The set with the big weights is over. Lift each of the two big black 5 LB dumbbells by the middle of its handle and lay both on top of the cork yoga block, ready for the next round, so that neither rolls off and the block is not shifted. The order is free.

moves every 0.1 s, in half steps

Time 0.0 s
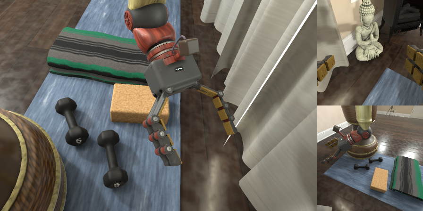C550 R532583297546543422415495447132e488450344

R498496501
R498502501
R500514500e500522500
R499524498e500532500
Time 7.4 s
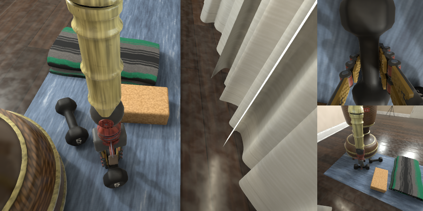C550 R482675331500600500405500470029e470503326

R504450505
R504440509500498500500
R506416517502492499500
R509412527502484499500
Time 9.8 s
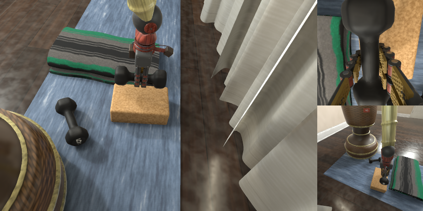C550 R501644402499599517502517401030e463483356

R511492528
R507488514
R505484506
hold
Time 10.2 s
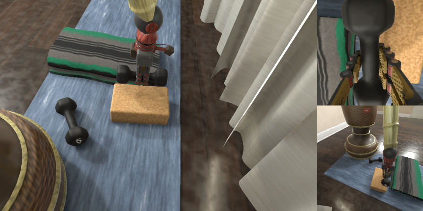C550 R502645405500598518502518402030e462486357

hold
hold
R500490496500500500500
R500498496497500499500
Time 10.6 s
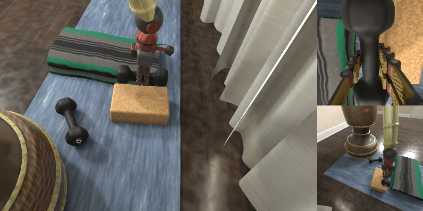C550 R503646405500598517502517402030e462487357

R499508494494500501500
R499514494491500500500
R503514496
R502508499497500499500
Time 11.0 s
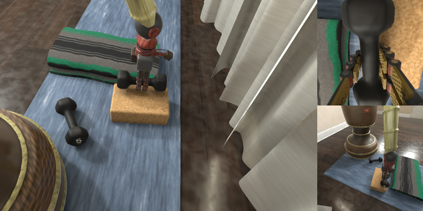C550 R503653404499599512502512401030e461494358

R499500498
R499492498
R498490496
R500488500
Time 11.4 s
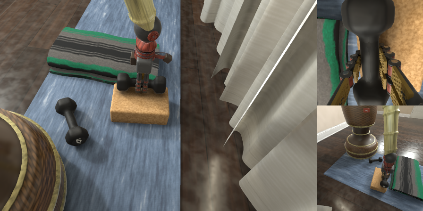C550 R502655404500599512502512401030e463495360

R500488500
R499488498
R499502498500500500512
hold
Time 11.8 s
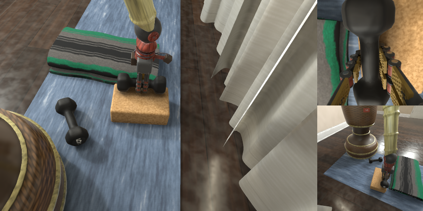C550 R503656404500599512502512401030e463497360

hold
hold
R497496495
R495492494
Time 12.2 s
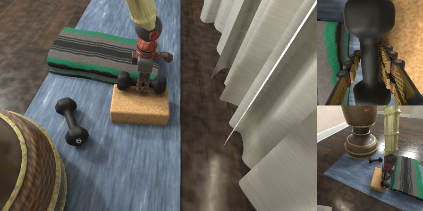C550 R503655404500599512502512401042e463496361

R492496493
R496496495
hold
hold
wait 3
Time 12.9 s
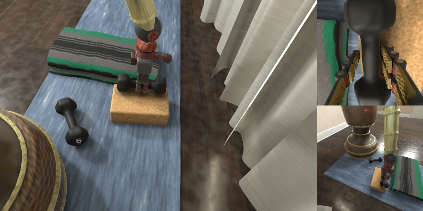C550 R503655404500599512502512401042e464495361

hold
hold
R501486497
R501474497e512478507
R502454495e521454512
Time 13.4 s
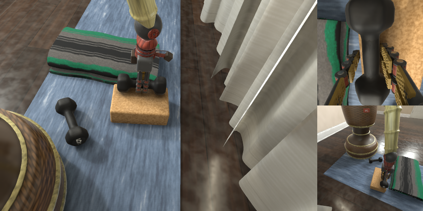C550 R503652403500599512502512401042e465492362

R495438489501500502503e525432515
R482426482500506500500
R461432470498514501507
R440458463497522504500
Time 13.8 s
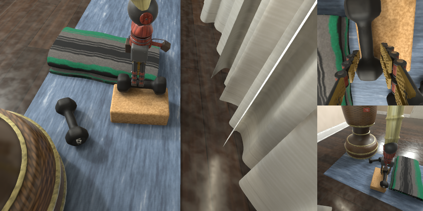C550 R497638398501599512495512401044e469473365

R430482461497530504510
R424500457497536504500
R429504459496536502503
R430506461496536502500
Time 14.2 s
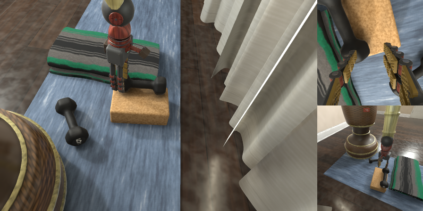C550 R482638390502600509469509405055e464468366

R429506459498536501504
R430508461498536501500
R430510461499536503500
R430510461498536501500
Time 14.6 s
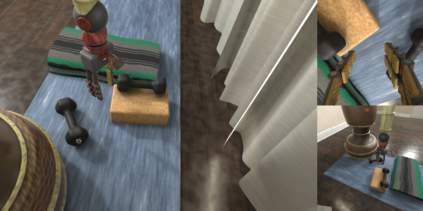C550 R467641381504600507444508417059e453469362

R432510460500536500500
R432510462500534500500
R430512461500534500500
R431516463500536500500
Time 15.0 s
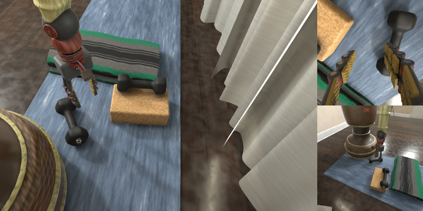C550 R452644373506600505424508435059e438472355

R430520461500534500500
R435528463502526499500
R444534467502518499500
R464532480500510500500
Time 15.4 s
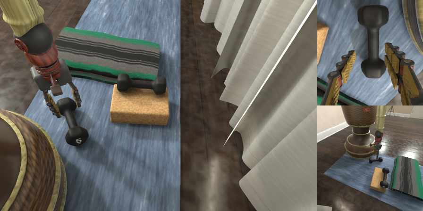C550 R439651365507600504414508450059e425478348

R485524492
R496512497
hold
hold
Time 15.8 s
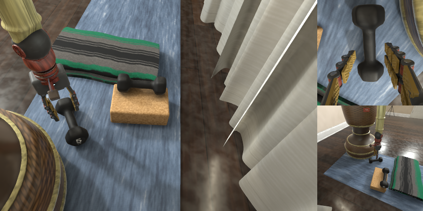C550 R438654365507600504413508451059e423482347

hold
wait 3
R503498501
hold
hold
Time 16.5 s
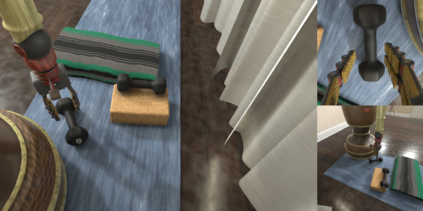C550 R439654365507600504414508450059e424482347

hold
R500506500502500499483
R500518500
R500538500
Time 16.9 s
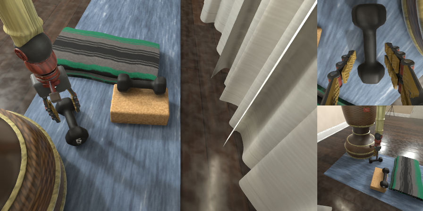C550 R439657365507600504414509451059e423485346

R504554503
R504562503
R505560502
R504548500
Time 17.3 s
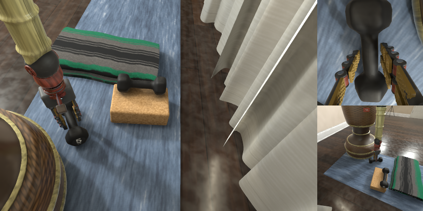C550 R440671366507600504414508450042e424498347

R503532501
R501520502
R501512502
R500504500
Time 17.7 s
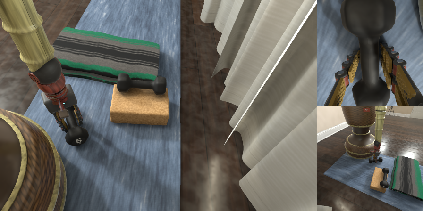C550 R440676366507600504414508450042e424504347

hold
R499500498499502498460
R499500498499502498460
R500500500502500499460
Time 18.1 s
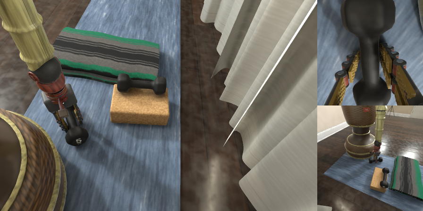C550 R440676366508600504413509451042e425504348

hold
hold
R503500501502500499462
hold
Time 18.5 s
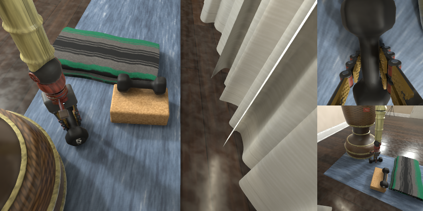C550 R440676366507600505413508451030e425504347

hold
hold
hold
hold
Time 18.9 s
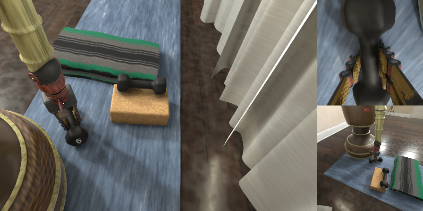C550 R440676366507600505413509451029e424504347

hold
hold
hold
R500494500
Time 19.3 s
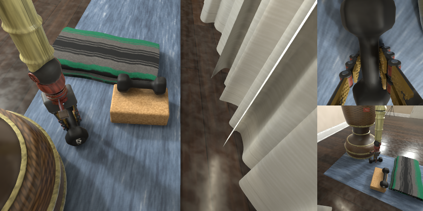C550 R440676366507600505413509451029e424504347

R502488499
R502478499
R503468501
R506456504
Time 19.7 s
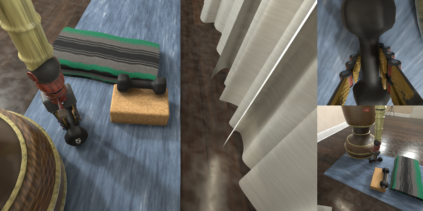C550 R440674365507600505413509451029e424503346

R512446506500498500500
R518426505498492501500
R528434507500486500500
R539430508500478500500
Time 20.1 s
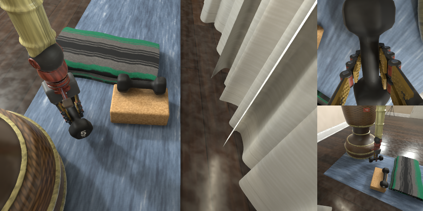C550 R445663367507600505418509444030e427492347

R546436507498472501500
R554440511498468501500
R559454511498468501500
R562458510500466500500
